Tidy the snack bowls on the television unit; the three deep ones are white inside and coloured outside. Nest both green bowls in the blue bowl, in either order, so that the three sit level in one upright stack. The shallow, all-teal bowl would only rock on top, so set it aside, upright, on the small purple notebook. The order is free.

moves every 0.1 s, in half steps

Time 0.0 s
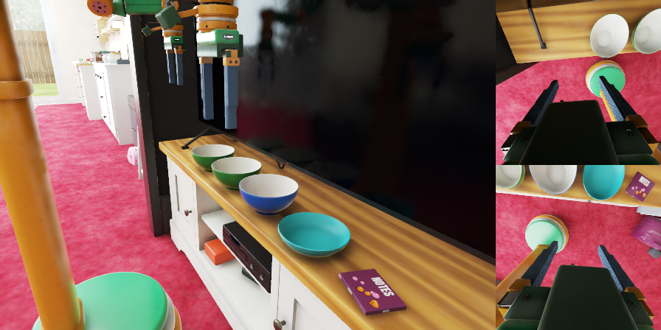C519 R488526378501600500551500414080e464444338 L440521513500600501551500414080e390459500

R497500499 L497500499
R497502499 L499502498
R498510501e500512500 L499510498e502510499
R500520500e500522500 L498520501e500522500
R500528500e500530500 L498530501e500532500
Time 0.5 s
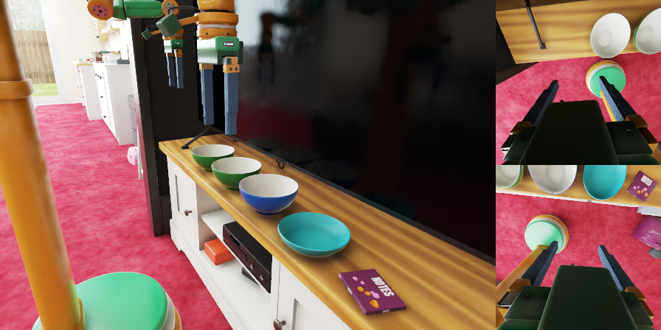C519 R488530378501600500551500414080e464446338 L440524513500600501551500414080e390462499

R497536499e500538500 L497538499e500536500
R497546499e499544503 L499546498e502540499
R499550498e497548504 L498550501e503542496
R500544500e499544503 L498544501e501540497
R498536501e500538500 L497536499e500538500
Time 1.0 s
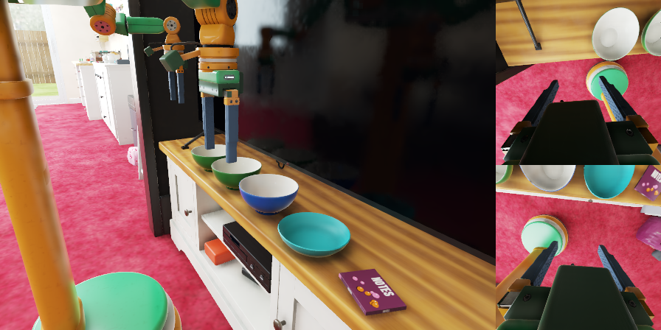C519 R488542378500600500551500414080e464458339 L440536513500600500551500414080e390472499

R497536499e500538500 L497534499e501538502
R497540499e500540500 L498538501e501540502
R500542500e501542502 L500542500e503542501
R500538500e500540500 L500540500e500540500
R498538501e500540500 L500540500e500540500
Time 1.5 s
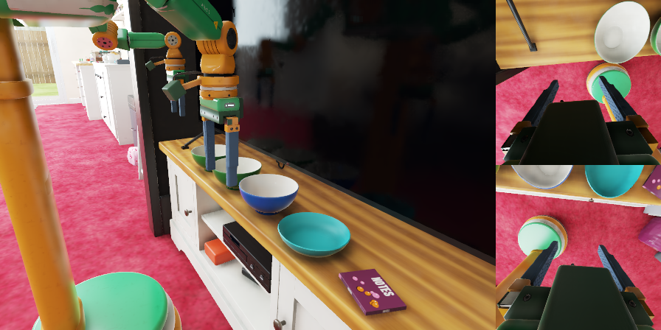C519 R488553378501600500551500414080e464469339 L440547513500600501551500414080e390483499

R497538499e500540500 L497538499e500540500
R499540498e500540500 L497540499e500540500
R500540500e500540500 L498538501e500540500
R498540501e500542500 L500538500e500540500
R498540501e500540500 L499540498e500542500
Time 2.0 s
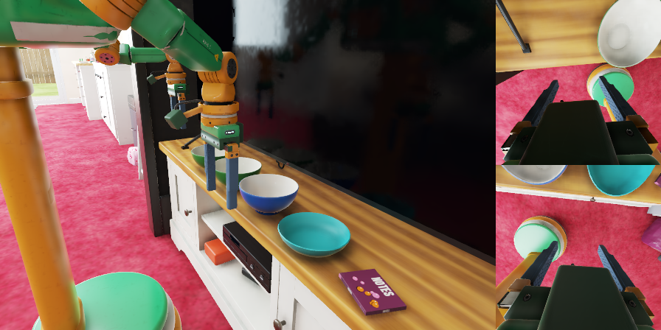C519 R488564378501600500551500414080e464480339 L440558513500600501551500414080e390495499

R497540499e500540500 L497540499e500542500
R499540498e500542500 L497542499e500542500
R500542500e500544500 L498542501e500542500
R498544501e501544502 L500544500e502542499
R498538501e500540500 L500540500e500540500
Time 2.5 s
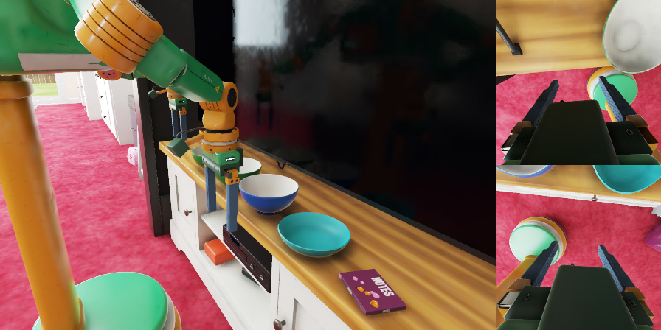C519 R488576378501600500551500414080e464492339 L440570513500600500551500414080e390506499

R499538498e500540500 L497538499e500540500
R499538498e500538500 L497536499e500540500
R498530501e502534499 L500530500e501538502
R498520501e503524496 L500520500e500530504
R499510498 L498510501
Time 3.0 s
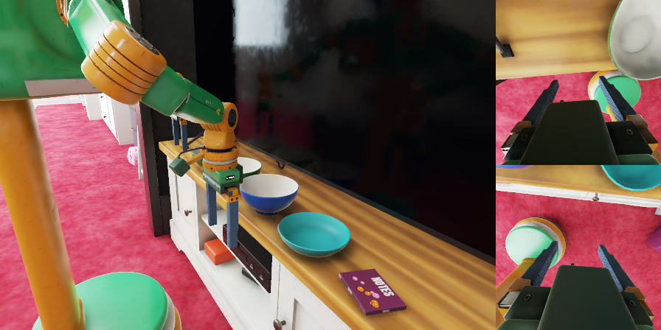C519 R488584378501600500551500414080e465501338 L440578513500600501551500414080e390516500

L499504498
L499502498
R498502501
hold
R498500501500500500460
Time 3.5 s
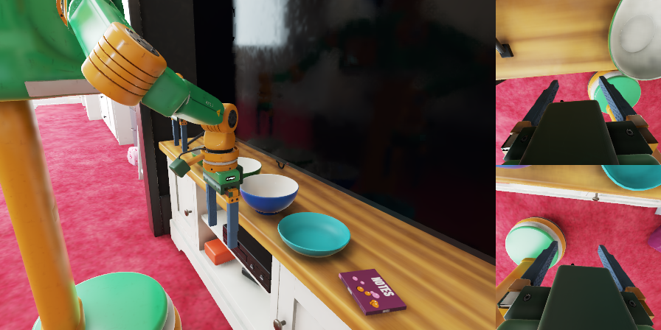C519 R488584378501600500551500414080e465501338 L440578513500600501551500414080e390517500

R494496516502504499460
R490492540504508500460
R483486566505514502474
R479482585508518503500
R477480595510520502500
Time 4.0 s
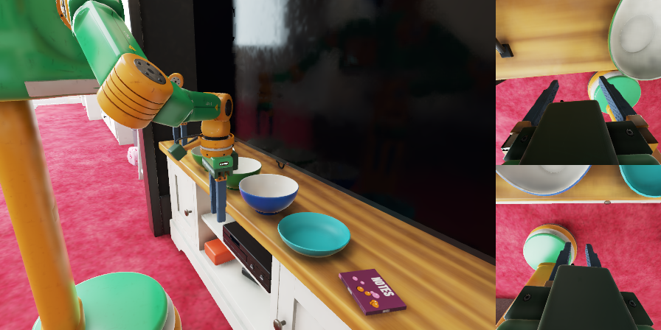C519 R485580395500600505540504408028e465509344 L440578513500600501551500414080e390517500

R477478600510522502500
R476478602512522503500
R476480602512520503500
R477478600512520503500
R477478600512522503500
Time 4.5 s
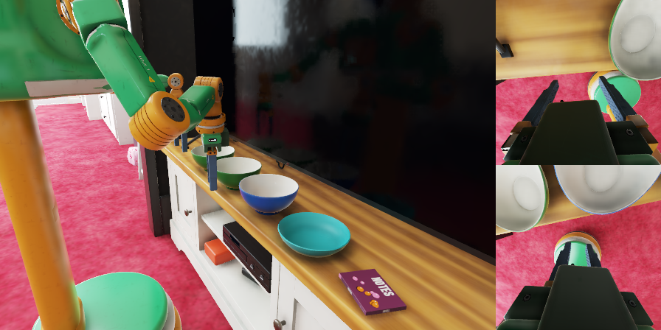C519 R479573423500599514521514403028e466523363 L440578513500600501551500414080e390517500

R477478602512522503500
R477478602510520502500
R477478600510520502500
R477478600512522503500
R477478600514522502500
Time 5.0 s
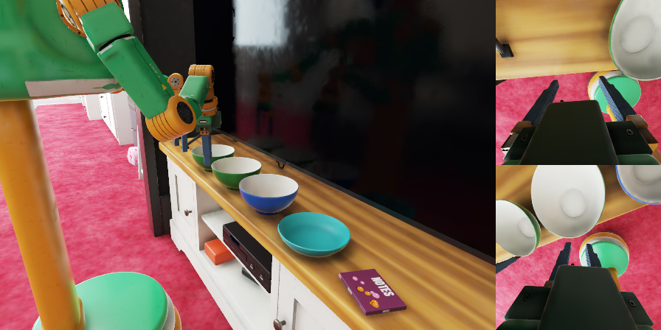C519 R473567451502597522500522403028e464527387 L440578513500600501551500414080e390517500

R477480600514522502500
R480488598512520503500
R484500592512520501500
R489514570509514500500
R494526538
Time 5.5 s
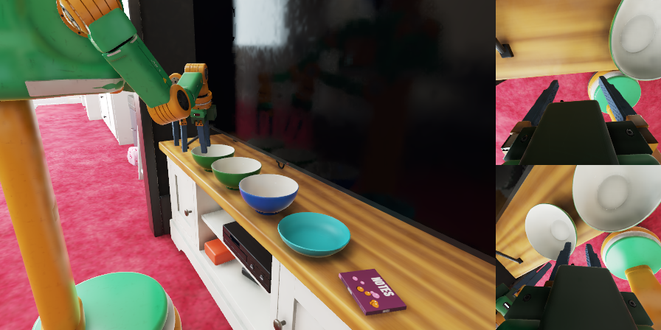C519 R469566474505596529485529406028e459523406 L440578513500600501551500414080e390517500

R499524516504502500500
hold
hold
R499502498
hold
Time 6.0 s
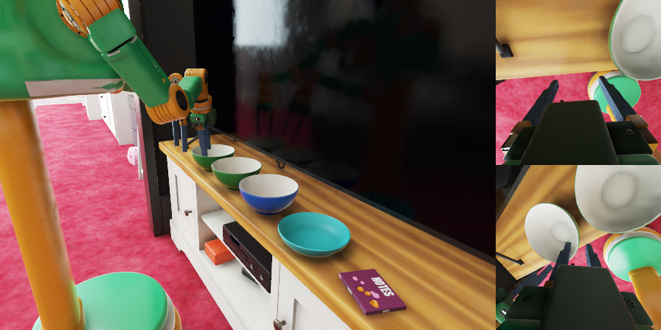C519 R469569475505595530484530406028e458523407 L440578513500600500551500414080e390517500

R501512502
R502530508
R501538511
R502534508
R500522504
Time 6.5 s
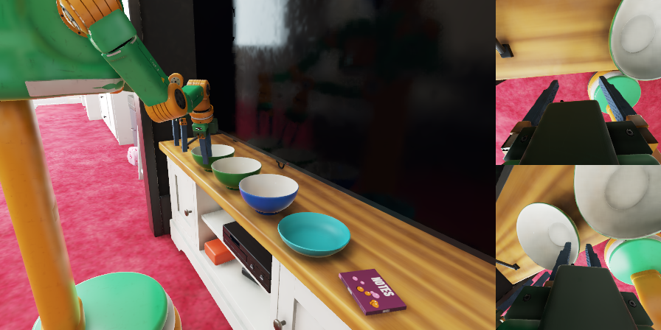C519 R469577478505595530484530406028e457522409 L440578513500600500551500414080e390517500

R501510502
hold
R499498498500500500472
hold
hold
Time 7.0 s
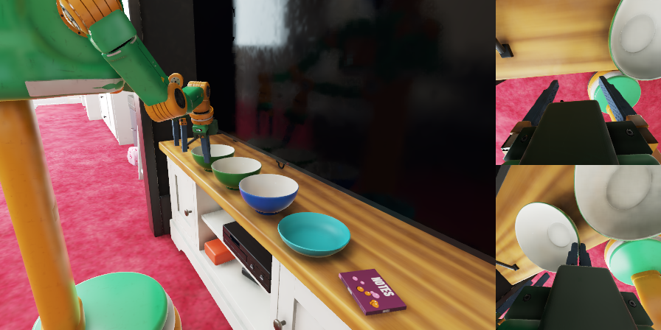C519 R469577478505595530484530406003e456522409 L440578513500600500551500414080e390517500

hold
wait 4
R500500496
hold
hold
R498494496
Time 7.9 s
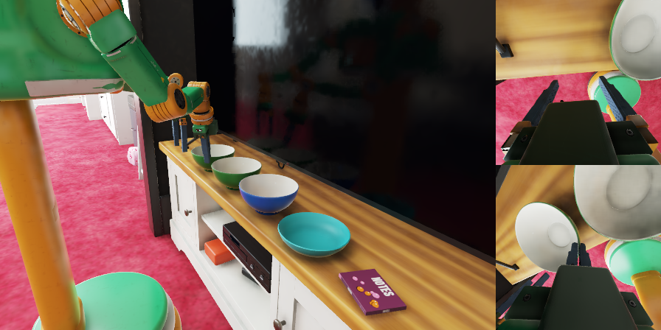C519 R469577478505595530485530406003e456522409 L440578513500600500551500414080e390517500

R499472498
R502444499
R506422490e522492496
R512412474504502500500
R528430447502510499500
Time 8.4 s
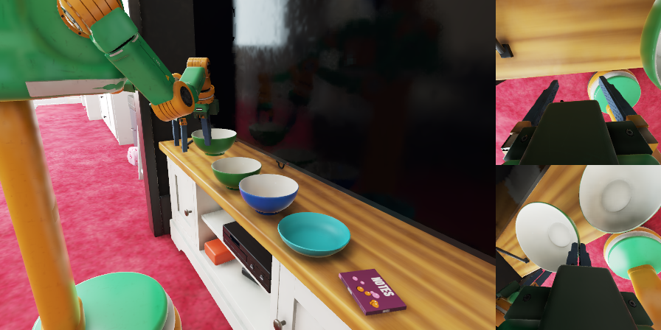C519 R471560474506595530483531406003e460521408 L440578513500600500551500414080e390517500

R542460420500520500500
R548482404500524500500
R549494399499522498500
R549498399497522499500
R550500401497522499500e512506423
